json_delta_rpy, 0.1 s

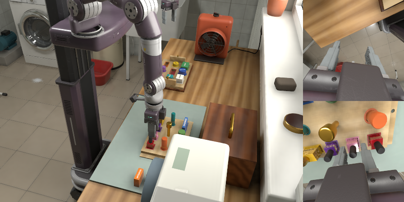R 384 -326 913, 0 0 -100, 2 -100 0, 34. L 234 469 1061, 0 -1 -100, -58 -82 1, 60. Base. Camera 636 -1183 1722, -23 77 -60, 95 30 1

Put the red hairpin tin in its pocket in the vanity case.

{"right": {"position": {"x": 4.1, "y": -10.2, "z": 12.8}, "rotation": {"roll": -0.1, "pitch": 0.0, "yaw": 1.4}}}
